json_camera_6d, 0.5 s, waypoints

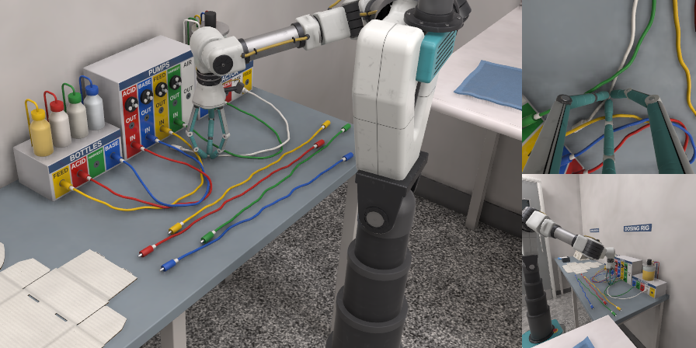R -132 -53 1886, -4 83 55, -6 55 -83, 5, tips 0 -7 200, 8 4 200, -9 5 200. Base. Camera 1795, 3 -83 -55
{"arm": {"position": [-0.132, -0.053, 1.886], "rotation": [0.997, 0.067, -0.030, -0.062, 0.550, -0.833], "gripper": 0.005, "thumb": [0.000, -0.007, 0.200], "index": [0.008, 0.004, 0.200], "middle": [-0.009, 0.005, 0.200]}, "base": [0.000, 0.000, 0.000]}

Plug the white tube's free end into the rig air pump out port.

{"arm": {"position": [-0.090, -0.035, 1.866], "rotation": [0.999, 0.043, 0.005, -0.019, 0.552, -0.834], "gripper": 0.007, "thumb": [0.000, 0.009, 0.195], "index": [-0.009, -0.005, 0.193], "middle": [0.008, -0.005, 0.193]}, "base": [0.000, 0.000, 0.000]}
